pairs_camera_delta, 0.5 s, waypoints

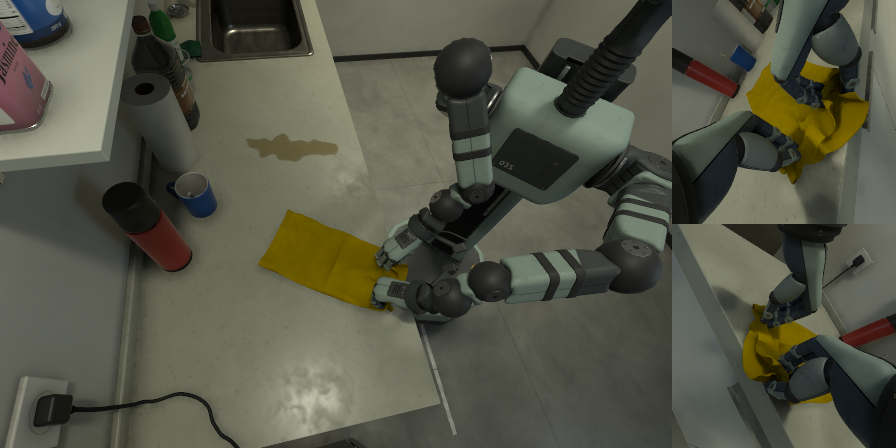R 137 98 808, -12 51 85, -85 38 -35, 17, tips 12 24 105, 18 53 106, 4 53 105, -10 53 102. L 112 170 764, -8 49 87, 91 40 -14, 0, tips 14 -32 105, 19 -43 106, 3 -38 105, -11 -38 102. Camera 755, 7 -49 -87

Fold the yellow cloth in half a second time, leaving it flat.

R: position x=+5 y=-3 z=+3 rotation rx=+0.1 ry=+0.4 rz=-0.2 grip=-17 thumb thumb_x=+0 thumb_y=+12 thumb_z=-1 index index_x=+0 index_y=-13 index_z=-1 middle middle_x=+0 middle_y=-11 middle_z=-1 ring ring_x=+0 ring_y=-12 ring_z=+0 | L: position x=+0 y=+1 z=+1 thumb thumb_x=+0 thumb_y=-18 thumb_z=-8 index index_x=-2 index_y=+11 index_z=-5 middle middle_x=+1 middle_y=+5 middle_z=-3 ring ring_x=+0 ring_y=+0 ring_z=+0
